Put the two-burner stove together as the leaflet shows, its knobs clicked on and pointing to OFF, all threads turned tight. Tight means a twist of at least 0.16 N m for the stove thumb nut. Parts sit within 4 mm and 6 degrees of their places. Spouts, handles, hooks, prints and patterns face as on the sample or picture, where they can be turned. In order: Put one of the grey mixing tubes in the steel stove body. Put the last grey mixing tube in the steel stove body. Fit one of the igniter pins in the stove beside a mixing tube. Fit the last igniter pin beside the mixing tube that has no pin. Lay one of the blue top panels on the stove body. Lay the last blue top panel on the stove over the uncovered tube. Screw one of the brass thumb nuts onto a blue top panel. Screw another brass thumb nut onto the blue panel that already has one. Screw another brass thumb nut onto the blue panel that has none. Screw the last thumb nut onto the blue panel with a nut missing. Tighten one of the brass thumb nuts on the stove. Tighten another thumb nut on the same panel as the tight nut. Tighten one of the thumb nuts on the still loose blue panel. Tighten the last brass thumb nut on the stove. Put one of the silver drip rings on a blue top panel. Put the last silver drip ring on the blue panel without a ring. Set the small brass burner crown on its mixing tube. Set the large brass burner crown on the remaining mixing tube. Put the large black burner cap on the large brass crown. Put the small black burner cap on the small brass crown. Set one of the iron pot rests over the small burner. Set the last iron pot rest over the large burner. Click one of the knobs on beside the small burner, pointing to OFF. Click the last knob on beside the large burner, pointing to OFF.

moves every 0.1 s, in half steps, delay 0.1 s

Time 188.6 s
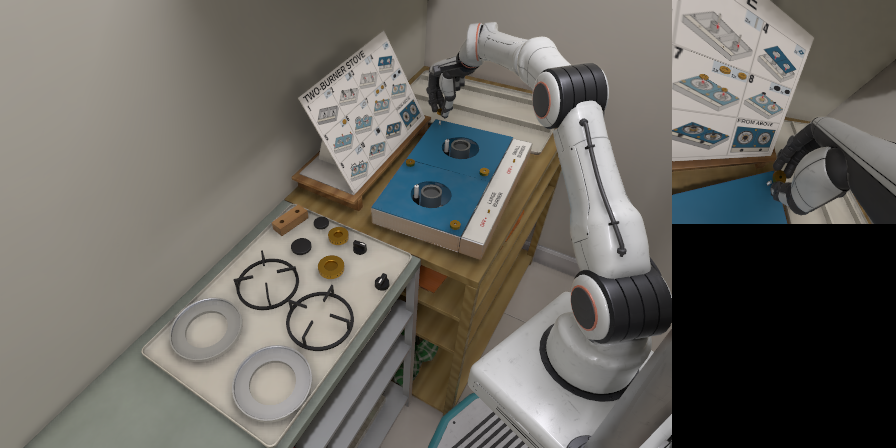C544 R561701572500600500468500595016t520547677i534585678m508584678r485561579l469560572e591615441

hold
hold
R498498496
hold
hold
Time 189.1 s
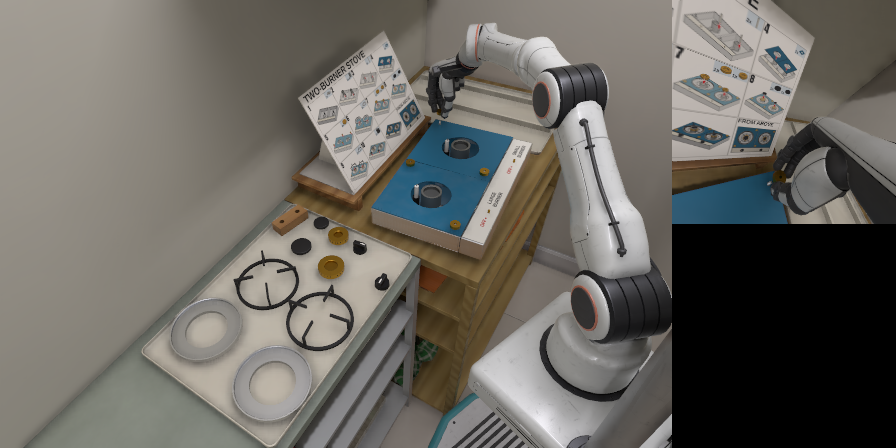C544 R561701572500600500468500595016t520547677i534585678m508584678r485561579l469560572e591614441

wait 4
R500506498498500502500
R502516498494500502500
R502522498494500502500
R502518500496500502500
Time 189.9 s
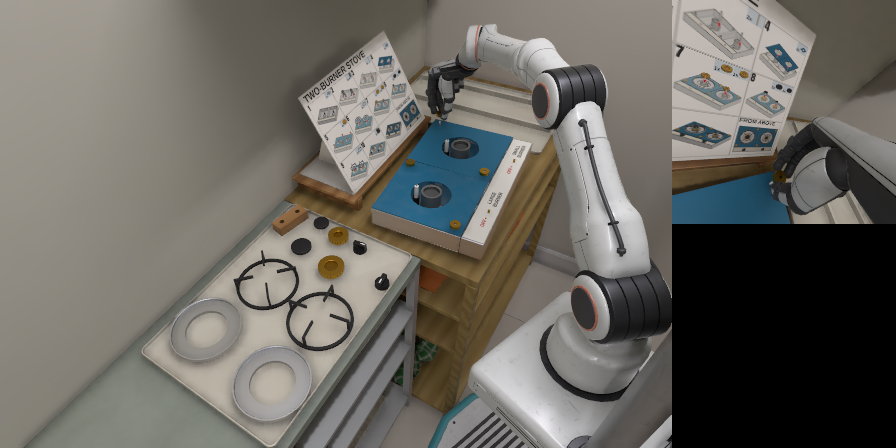C544 R561702572500600499468501595016t520547677i534585678m508584678r485561579l469560572e591616442

R502514498
R500510498
R500504498
hold
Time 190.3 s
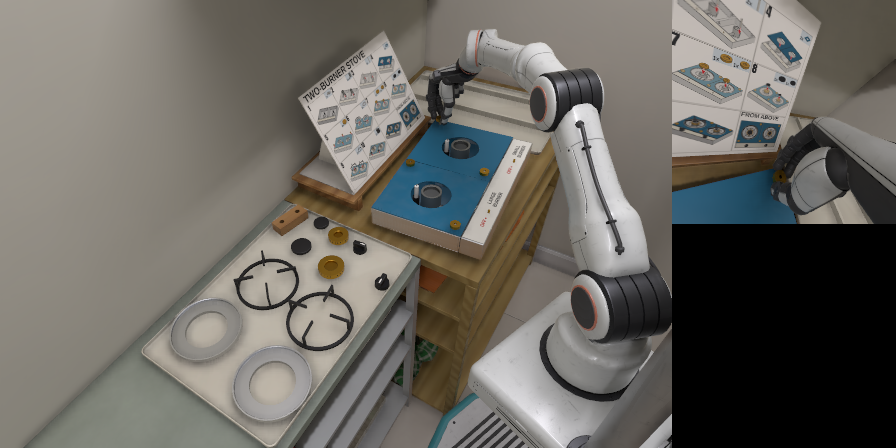C544 R561707572499600496468503595016t520547677i534585678m508584678r485561579l469560572e591618444

hold
hold
hold
R500500496
R500504496
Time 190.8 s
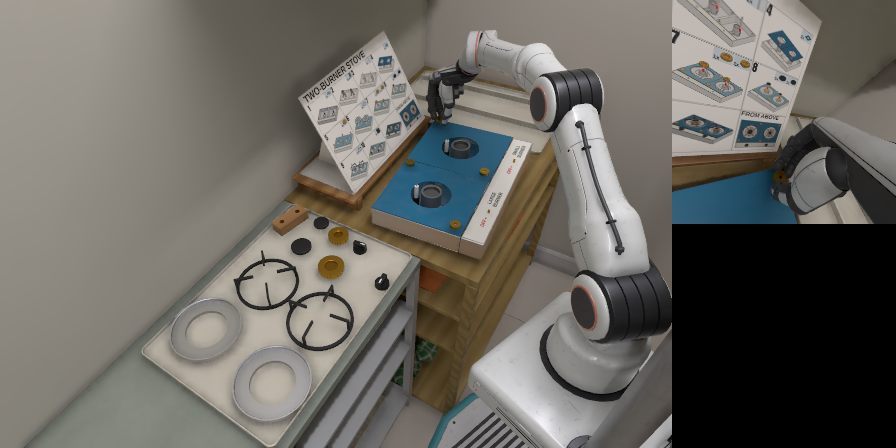C544 R561707572499600497468503595016t520547677i534585678m508584678r485561579l469560572e591618444

R500506498
R500506498500504500500
R500502496500522500500
R500500496500540500500
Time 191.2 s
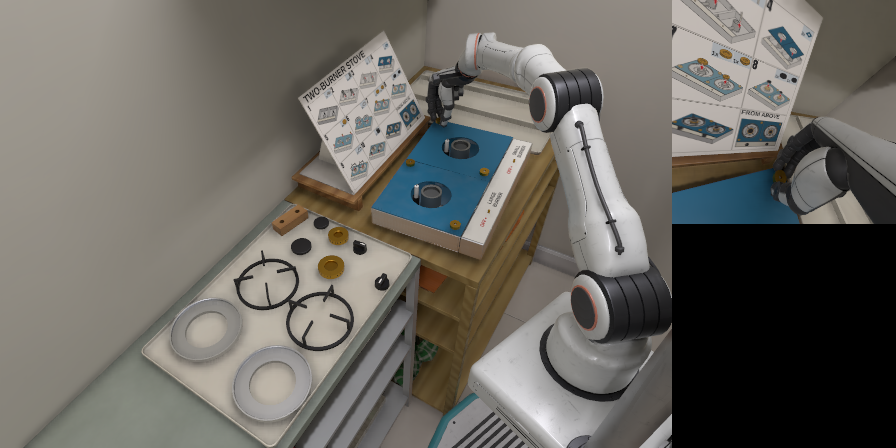C544 R561708572498600497469503595016t520547677i534585678m508584678r485561579l469560572e591618444

R500500496500548500500
R500500496500550498500
R500500496500538498500
hold
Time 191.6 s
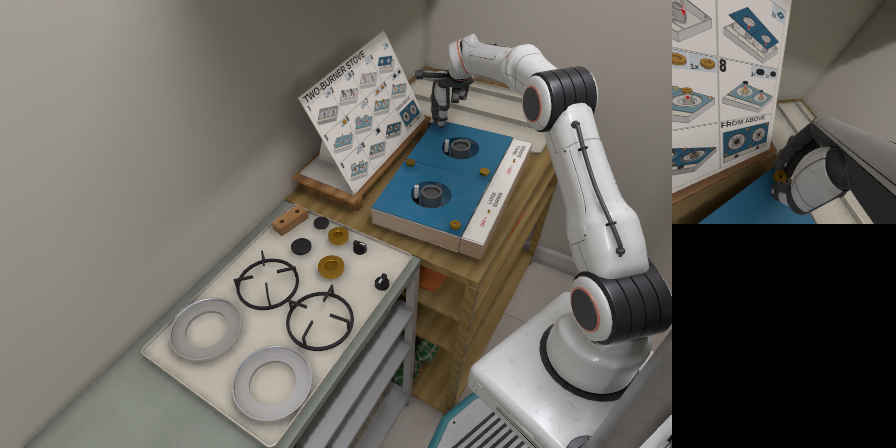C544 R561708572496600498506503600016t520548677i534585678m508585678r485561579l469560572e587616442

hold
R500500498500500498500t502513496
R500500496502500496500t501506498i499496499m500498499
R498500498504500494500t500499500i500501500m500501500
